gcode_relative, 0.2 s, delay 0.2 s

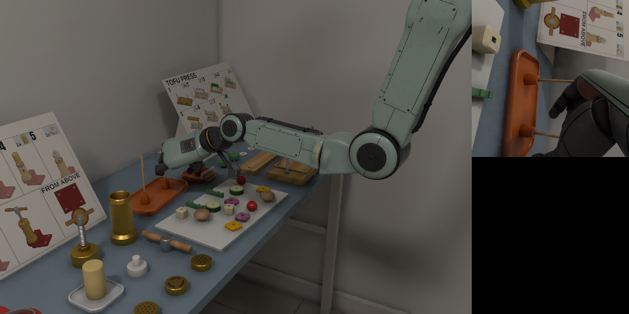R 718 -80 80, 54 -51 -67, 72 70 5, 40, tips 20 15 149, 20 96 150, 8 53 89, -13 48 80. Camera 38 876 577, 43 -83 -36, -89 -46 0

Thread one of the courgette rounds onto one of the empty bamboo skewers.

G91 G1 X-12.5 Y2.1 Z-0.5 A4.7 B4.0 C-5.1 S39.3
